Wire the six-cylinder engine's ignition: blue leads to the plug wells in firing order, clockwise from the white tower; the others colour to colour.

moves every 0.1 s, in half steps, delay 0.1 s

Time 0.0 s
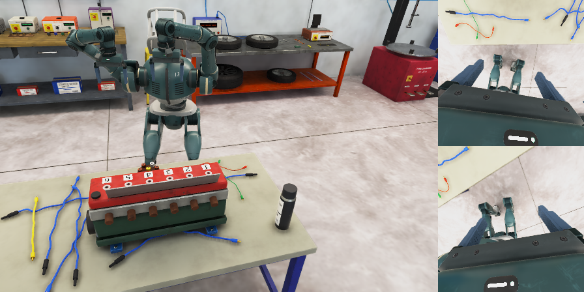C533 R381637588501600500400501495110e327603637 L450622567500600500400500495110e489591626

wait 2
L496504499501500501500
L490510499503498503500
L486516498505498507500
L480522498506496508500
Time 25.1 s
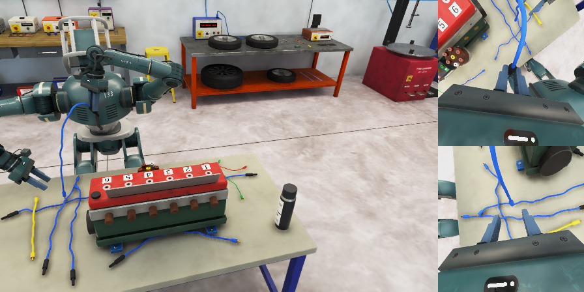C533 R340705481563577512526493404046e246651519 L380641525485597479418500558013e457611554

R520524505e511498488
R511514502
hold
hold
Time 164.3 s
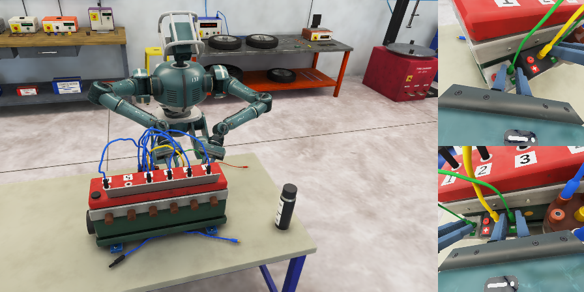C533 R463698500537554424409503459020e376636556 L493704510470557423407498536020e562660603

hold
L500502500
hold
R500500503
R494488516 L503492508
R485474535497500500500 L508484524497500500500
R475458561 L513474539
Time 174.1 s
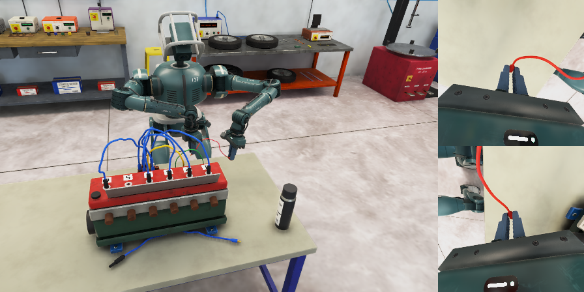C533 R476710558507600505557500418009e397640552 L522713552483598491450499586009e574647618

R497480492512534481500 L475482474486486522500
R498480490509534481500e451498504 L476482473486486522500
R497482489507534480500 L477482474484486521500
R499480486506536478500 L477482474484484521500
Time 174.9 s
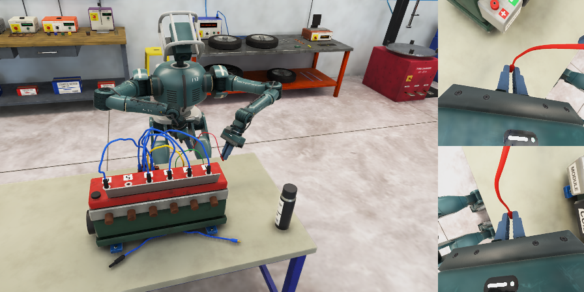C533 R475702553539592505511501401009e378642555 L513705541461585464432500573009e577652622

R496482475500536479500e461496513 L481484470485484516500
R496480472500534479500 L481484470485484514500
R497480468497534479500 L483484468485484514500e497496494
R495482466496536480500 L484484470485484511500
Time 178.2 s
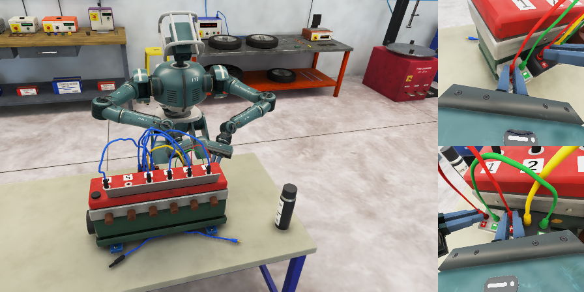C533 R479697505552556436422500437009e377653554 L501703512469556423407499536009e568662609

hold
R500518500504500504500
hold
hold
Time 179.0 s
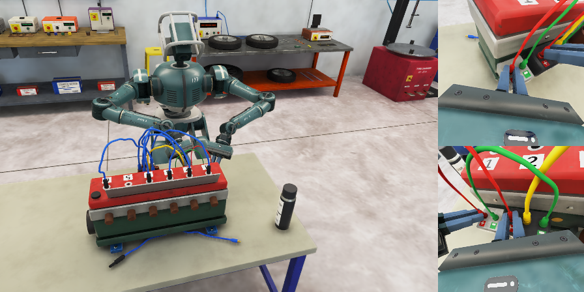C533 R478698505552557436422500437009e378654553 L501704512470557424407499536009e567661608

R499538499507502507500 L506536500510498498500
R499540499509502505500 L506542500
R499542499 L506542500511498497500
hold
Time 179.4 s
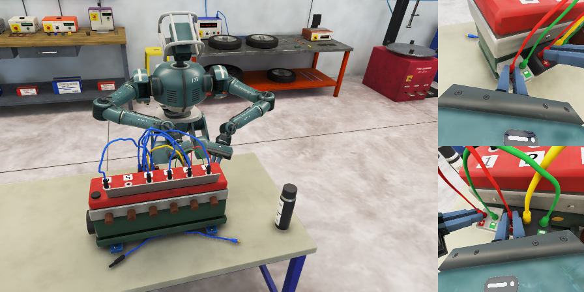C533 R478699505552557436422501437009e378655553 L501704512470557423407499536009e567661608

hold
R500532500506500505500e504496498 L504534501507500498500
R500524500504500504500 L503526500504500498500
R500516500503500503500 L503516500503500500500
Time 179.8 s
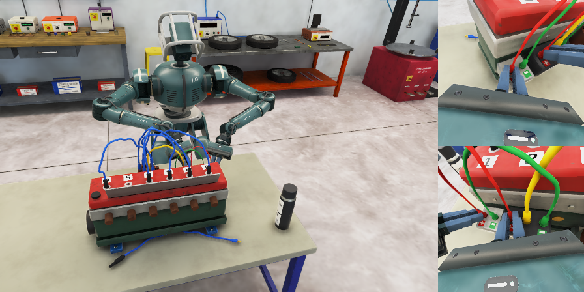C533 R478699505552556436422500437009e378654553 L501704512470556423407499536009e567661609

R501508499501500501500 L503510500503500500500
R503504500 L500504500501500501500
R503500500500498500500 L500500500500498500500
R503496500 L500498500
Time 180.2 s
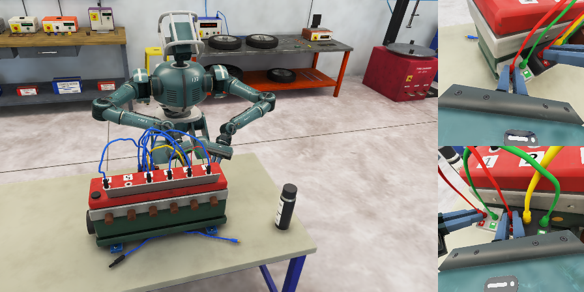C533 R478699505552556436422500437009e377654553 L501704512469556423407499536009e568662609

R503494500 L500494500499500501500
R503494500499500499500
hold
L500494500499500499500
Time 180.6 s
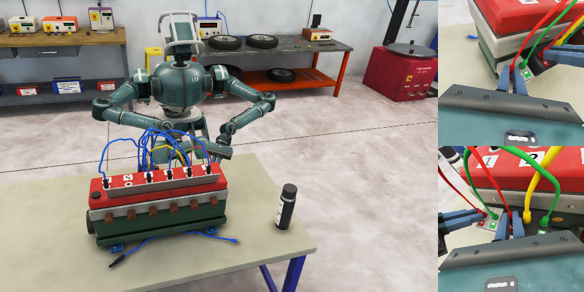C533 R478699505552557436422500437009e377654554 L501704512469556423407498536009e568662609

hold
hold
R500498500500500500500 L500498500500500500500
hold
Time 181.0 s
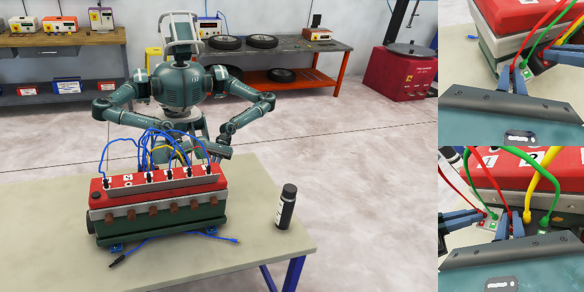C533 R478699505552557436422500437009e377654553 L501704512470557423407499536009e568661609

hold
hold
R500498500499500499511 L501500501499500501511
hold
R499502501500500500500
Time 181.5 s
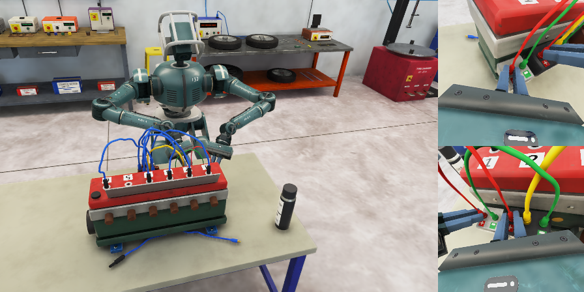C533 R478698505552556436422500437020e377654553 L501704512469556423407499536019e568661609

L499504501
hold
hold
R500500500
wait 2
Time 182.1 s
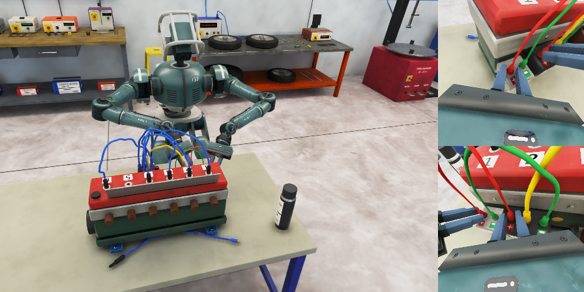C533 R478699505552557436422500437020e377654554 L501704512469556423407499536020e568661609

R488486516499500499500 L505492512497500500500
R472470537 L510482525
R452456556 L518472540
R440452567501498501500 L522468550501500499500
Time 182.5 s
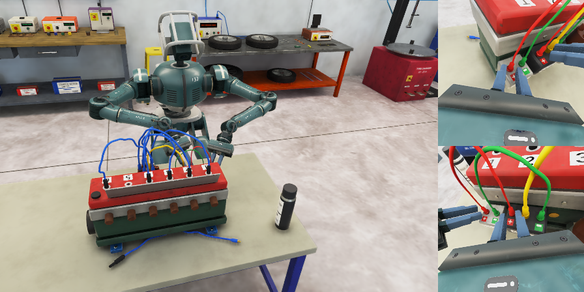C533 R473693512552556435422500437020e371652556 L503701517469555422407499536020e571661613

R425460565506494505500e421468540 L537462558506496497500
R414472554510492509526e415468550 L553454558508490497500
R405494533516488515500e417474557 L572450554514486496500
R404510513522482520500 L586448548518482495526
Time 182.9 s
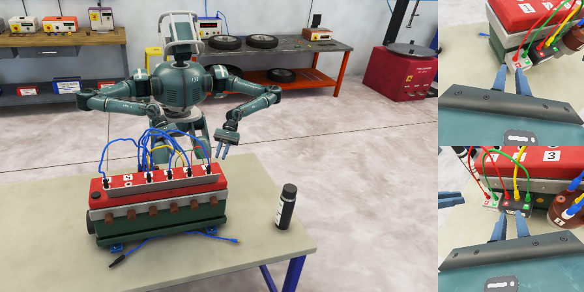C533 R456687523552563442426500433029e354646566 L514692528475560424405499530020e578654624

R405522498522478523500 L591446542522480493500
R407526489524478524500 L593446538524478495500e515458549
R407528486523480526500 L594446539524478497500e511462545
R404528487521480527500 L596446540524476497500
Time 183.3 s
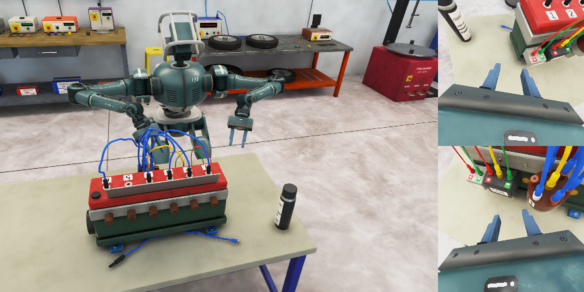C533 R437692522547579462436501423046e343646575 L533681537488572431401499516046e582646635

R402528490520478529500 L596446540524476497500
R399528490517478529500 L594446542524478497500
R399524490517478529500 L594446542523478499500
R397524488516480530500 L593444546523476499500
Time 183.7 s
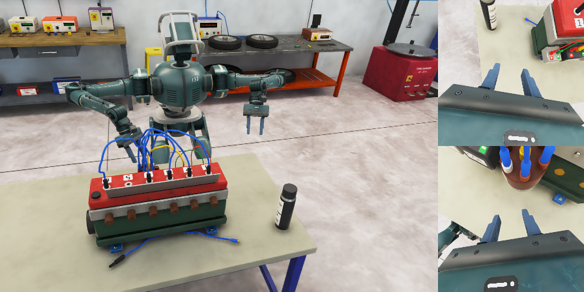C533 R416698520535591480449500414046e339648580 L552669545499582443400499500046e584642642

R397522488516480530500e496498504 L590446549521476500500
R396522487513480530500e499492504 L588446555520478502500
R396522487512480532500 L587448559519478503500e500482524
R396522487510480533500 L584450565517476502500e500484527
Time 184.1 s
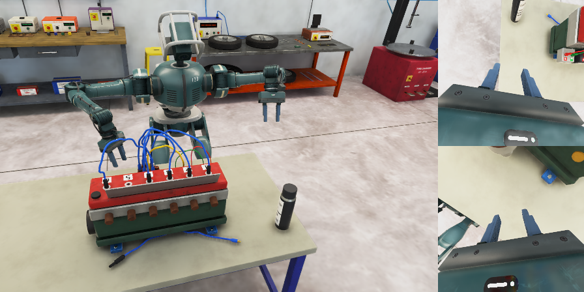C533 R394703518517598494462500408046e339647581 L571658556506590456401499483046e584639647

R397520488510478533500 L580450569514476502500e501486528
R397520488509480532500 L577456572514478502500e501494528
R397516488507480531500 L577454572513478504500
R396516490506480532500 L577452572513478504500
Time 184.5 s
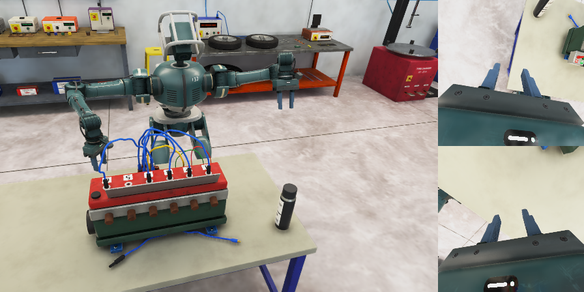C533 R373706516495600501476500403046e339647580 L587648571510594467405499468046e584637653

R396514493506480532500 L577450570513478504500
R399510495504482531500 L577450564514480505500
R409506499503484527500 L568454553513482504500e489464498
R425504500501486523500 L556462542513486504500e483450501
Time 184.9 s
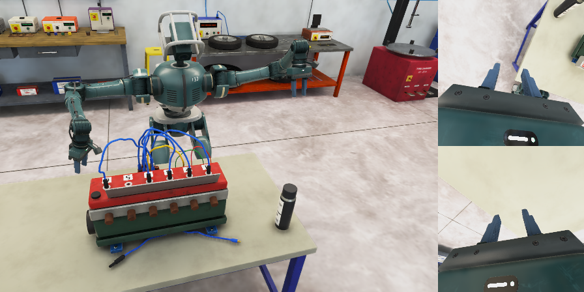C533 R352709516474596504489501401046e337648582 L603638584510597477411499455046e583632653

R446500500499490516500 L540472530509490502500e485456505
R466500499499494510500 L526482518504494501500e489472503
R484500499 L513492509503496500500e494486500
hold
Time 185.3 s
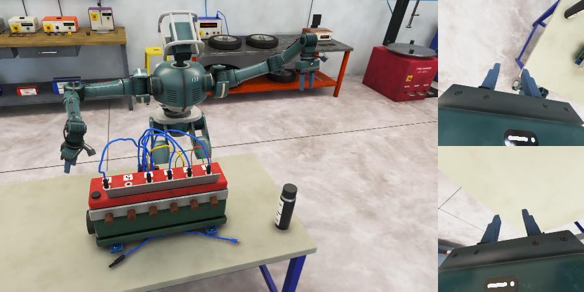C533 R344709516466594502494500400046e336649584 L609634589510598482414499450046e581626654

hold
hold
hold
B499501498
B497503494
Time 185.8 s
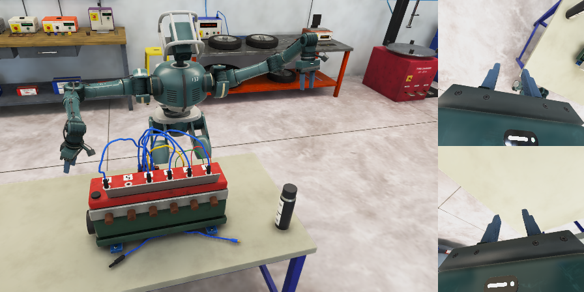C533 R344709516466594502494500400046e335649585 L609634589510598482414500450046e581626654

B494505490
L500500500 B492507485
B489509481
B487511477
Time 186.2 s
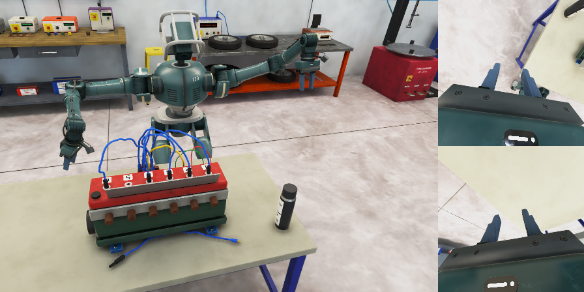C533 R340709524466594504490500401046e335649593 L608634586510598482412500453046e582626652

B485513473
B483515468
B481517464
B479519460
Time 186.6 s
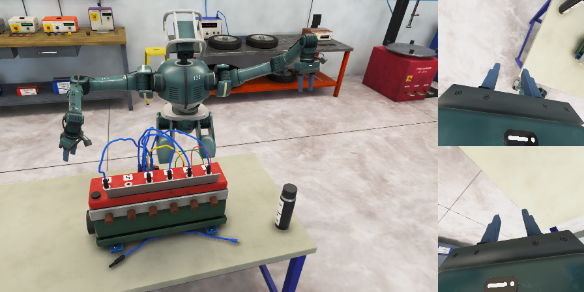C533 R333709543466594507481500402046e333649612 L605634581508598481408500461046e585626649

B476521456
B474523452
B473525449
B471527446
